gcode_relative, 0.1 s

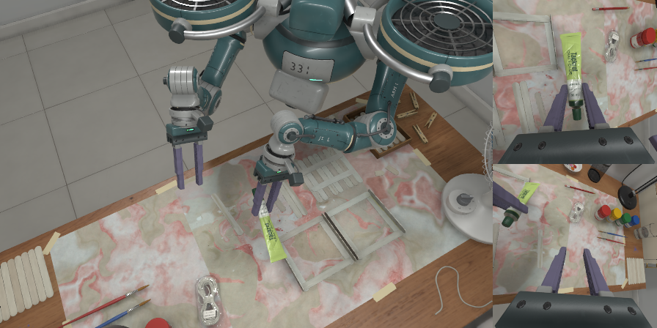R 463 -190 943, 58 17 -80, 66 -68 33, 34. L 445 -21 862, 43 -9 -90, 63 -69 37, 29. Camera 829 73 1670, -52 -18 -84, -30 96 -2

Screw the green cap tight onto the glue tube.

T1 G91 G1 X3.4 Y-9.1 Z-0.1 A-2.6 B0.4 C-0.4 S33.8
T2 G91 G1 X-5.3 Y-2.2 Z-5.5 A4.2 B-0.3 C-4.0 S26.1
